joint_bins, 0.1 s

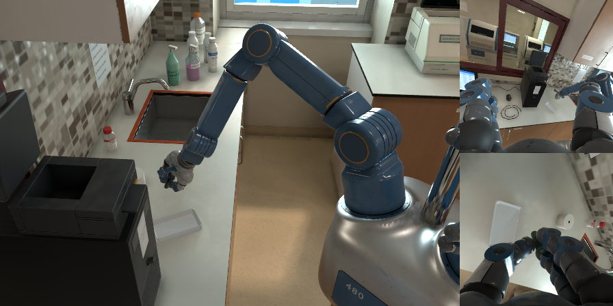R joints 89 43 32 107 -133 30 141, 261 -662 224, 20 -51 -84, -9 -86 50, 0, tips 0 -13 115, 16 9 119, -16 10 119. L joints -75 -54 -41 138 -9 22 75, 308 96 735, 49 -87 -7, -81 -48 34, 115, tips 0 72 116, 15 -71 117, -15 -71 117. Torso joints 544. Camera 764 192 1064, -53 -60 -60, -75 66 0

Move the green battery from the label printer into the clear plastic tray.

117 137 114 113 157 117 103 1 128 128 128 128 128 128 128 128 128 128 128 128 128 128 128 128 255 128 128 128 128 128 128 128 128 128 128
